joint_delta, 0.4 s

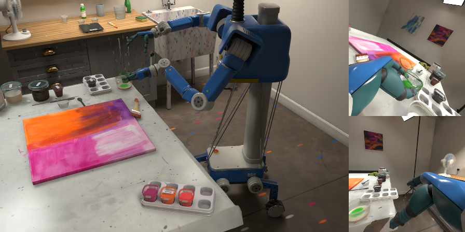R joints 22 79 -25 117 43 -27 84, 613 -255 163, 42 60 -68, 91 -24 34, 96, tips 15 -12 123, 21 106 124, 4 106 125. L joints 29 8 -38 100 -47 -80 139, 662 50 104, 92 -27 -29, -30 -95 -8, 23, tips 15 -21 124, 14 -72 125, 6 -45 63. Torso joints 581. Base. Camera 454 1830 907, -3 -86 -51, -100 4 -2

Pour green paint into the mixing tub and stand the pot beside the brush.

R500501500499501501500500t499499500i500500500m500500500 L436538501507476536580485t504462486i507538485m500500500 B500500500
